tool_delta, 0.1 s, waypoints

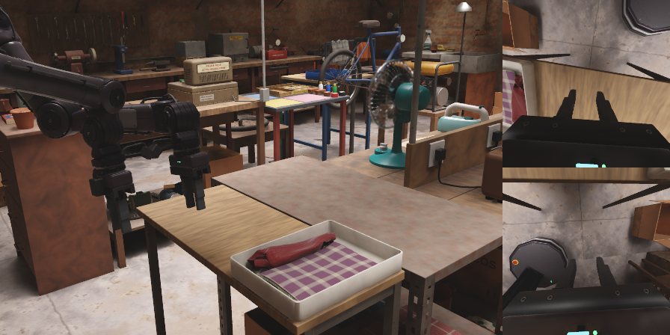R -295 423 940, 11 98 -13, 61 -17 -77, 36. L -148 423 1053, 11 98 -14, -61 18 77, 36. Base. Camera 526, -1 30 95, 100 3 0

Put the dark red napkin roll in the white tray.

done
